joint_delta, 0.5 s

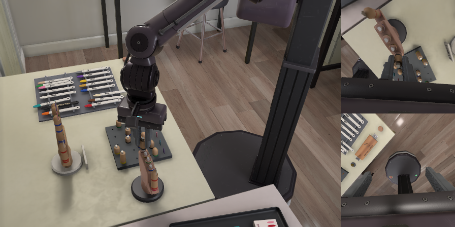R joints 156 -5 -135 97 -28 59 -161, 442 36 1144, 0 0 -100, 0 -100 0, 110. L joints 19 124 -64 99 -45 26 1, 217 642 937, -1 0 -100, 99 10 -1, 15. Torso joints 738. Base. Camera -82 1253 1626, 26 -71 -66, -93 -37 3

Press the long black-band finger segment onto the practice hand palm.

R496493501491499504501500 L492465489478516483499485 B500500500
